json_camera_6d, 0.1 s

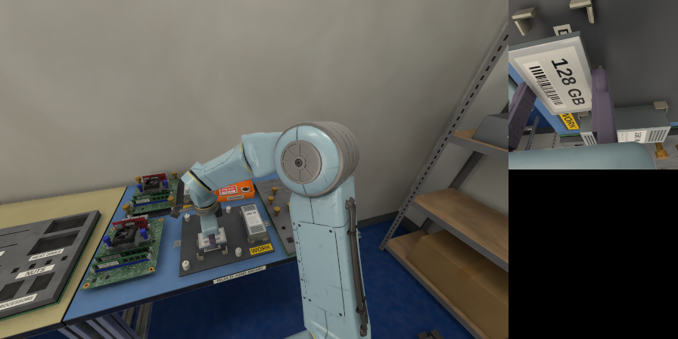R -141 193 596, 1 85 53, -32 -50 81, 56. Camera 526, 0 -85 -53
{"arm": {"position": [-0.141, 0.193, 0.596], "rotation": [-0.948, 0.174, -0.267, -0.319, -0.499, 0.806], "gripper": 0.056}}

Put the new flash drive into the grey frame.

{"arm": {"position": [-0.145, 0.204, 0.603], "rotation": [-0.963, 0.140, -0.229, -0.269, -0.509, 0.818], "gripper": 0.050}}
